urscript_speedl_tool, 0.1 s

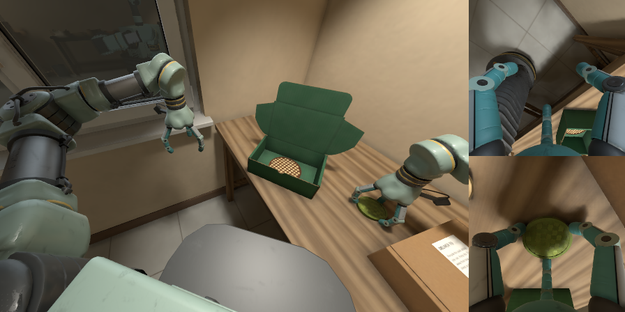R 457 481 250, 0 100 0, -87 -1 -49, 78, tips 0 -46 146, 41 24 146, -42 24 146. L -175 371 444, 0 100 0, -6 0 100, 103, tips 0 60 146, 52 -30 147, -51 -29 146. Base. Camera 495, 0 70 71, 100 0 0

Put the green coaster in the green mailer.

speedl(in_tool([0.000, -0.002, -0.088, 0.00, 0.00, 0.00]), a=5) # right
rq_move(142) # right
set_thumb([0.000, 0.000, 0.000]) # right
set_index([0.000, 0.000, 0.000]) # right
set_middle([0.000, 0.000, 0.000]) # right
speedl(in_tool([0.000, 0.000, 0.000, 0.00, 0.00, 0.00]), a=5) # left
rq_move(69) # left
set_thumb([0.000, 0.000, 0.000]) # left
set_index([0.000, 0.000, 0.000]) # left
set_middle([0.000, 0.000, 0.000]) # left
set_base([0.000, 0.000, 0.00])
